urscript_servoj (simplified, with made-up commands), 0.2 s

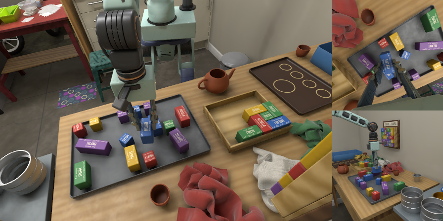R joints 6 49 4 67 -4 64 -5, 657 -35 923, 1 0 -100, 6 -100 0, 34. Torso joints 336. Camera 982 67 1352, -65 -7 -75, -2 100 -8
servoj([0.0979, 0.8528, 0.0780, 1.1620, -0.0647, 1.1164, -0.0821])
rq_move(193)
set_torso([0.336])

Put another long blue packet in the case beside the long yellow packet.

servoj([0.0486, 0.8139, 0.1181, 1.1943, -0.0929, 1.1351, -0.0325])
rq_move(200)
